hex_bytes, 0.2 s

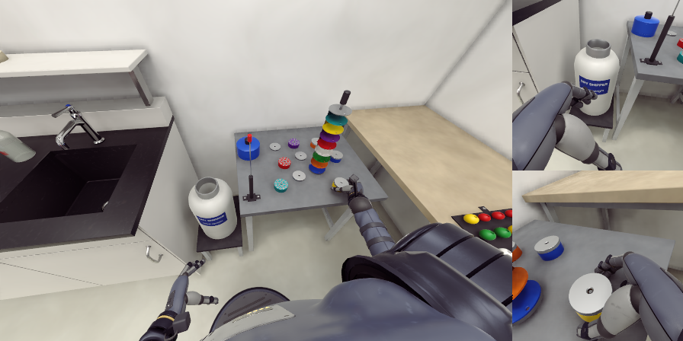R 415 673 491, -29 67 69, 92 0 39, 80, tips 15 -1 124, 24 94 125, 6 94 125, -10 40 65, -21 40 59. L -151 625 90, 55 77 33, 52 0 -85, 96, tips 15 12 123, 21 -106 124, 4 -106 125, -13 -107 122, -28 -104 102. Base. Head -21 49. Camera 1135, 0 75 66, 100 0 0

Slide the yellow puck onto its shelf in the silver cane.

7F480480E8008008002A4800800800800800800800800800800800800800800800800800800800800800000800800800800800800800800800800800800800800800800800800800800
